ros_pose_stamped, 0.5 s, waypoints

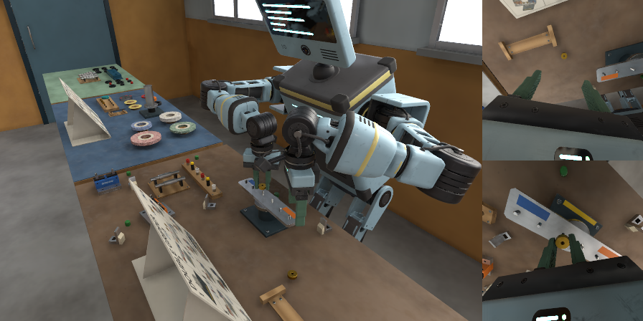R 383 55 118, 0 1 -100, -72 70 1, 25. L 471 333 228, 1 1 -100, -47 -88 -1, 80. Base. Camera 894 831 701, -43 -77 -47, -86 50 -3
right_pose: {position: {x: 0.3829, y: 0.0546, z: 0.1183}, orientation: {x: 0.388, y: -0.921, z: -0.004, w: 0.001}}
right_gripper: {position: 0.0245}
left_pose: {position: {x: 0.4713, y: 0.3331, z: 0.2283}, orientation: {x: -0.970, y: 0.244, z: -0.003, w: 0.005}}
left_gripper: {position: 0.0798}
base: {forward: 0.0000, left: 0.0000, turn_left: 0.000}

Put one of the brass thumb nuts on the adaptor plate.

right_pose: {position: {x: 0.3820, y: 0.0556, z: 0.1029}, orientation: {x: 0.388, y: -0.922, z: -0.004, w: 0.001}}
right_gripper: {position: 0.0000}
left_pose: {position: {x: 0.4711, y: 0.3328, z: 0.2283}, orientation: {x: -0.970, y: 0.244, z: -0.003, w: 0.005}}
base: {forward: -0.0001, left: -0.0001, turn_left: 0.000}
